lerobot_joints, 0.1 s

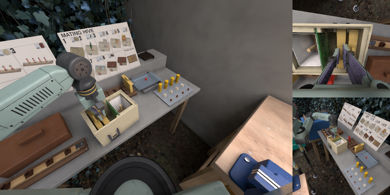R joints -85 102 70 128 68 97 105, 558 107 139, 0 0 -100, -48 88 0, 8. Torso joints 618. Base. Camera 233 -21 548, 66 -18 -73, -26 -96 0
{"j1.pos": -84.6, "j2.pos": 102.5, "j3.pos": 70.3, "j4.pos": 127.8, "j5.pos": 67.7, "j6.pos": 97.4, "j7.pos": 104.7, "grip.pos": 7, "t1.pos": 617.8, "forward.pos": 0.0, "left.pos": 0.0, "turn_left.pos": 0.0}

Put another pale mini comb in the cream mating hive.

{"j1.pos": -84.6, "j2.pos": 102.5, "j3.pos": 70.3, "j4.pos": 127.8, "j5.pos": 67.7, "j6.pos": 97.4, "j7.pos": 104.7, "grip.pos": 14, "t1.pos": 617.8, "forward.pos": -0.1, "left.pos": 0.0, "turn_left.pos": 0.0}
